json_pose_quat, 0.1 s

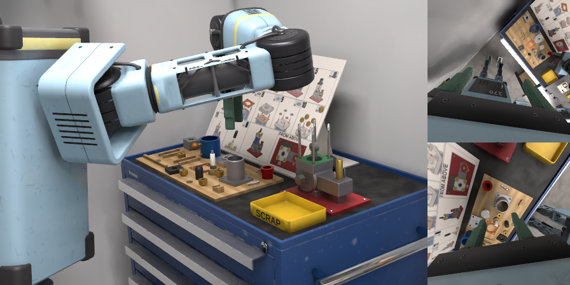R 400 -349 152, 0 0 -100, -100 -6 0, 55. L 360 -10 479, 1 0 -100, 0 -100 0, 110. Base. Camera -997 -889 558, 88 37 -29, 37 -93 -6
{"right": {"position": [0.400, -0.349, 0.152], "rotation": [0.000, -0.729, 0.685, -0.001], "gripper": 0.055}, "left": {"position": [0.360, -0.010, 0.479], "rotation": [0.001, -1.000, 0.000, -0.003], "gripper": 0.110}, "base": [0.000, 0.000, 0.000]}

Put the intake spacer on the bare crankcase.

{"right": {"position": [0.406, -0.301, 0.132], "rotation": [0.003, -0.647, 0.763, 0.001]}, "left": {"position": [0.361, -0.010, 0.478], "rotation": [0.001, -1.000, 0.000, -0.002]}}
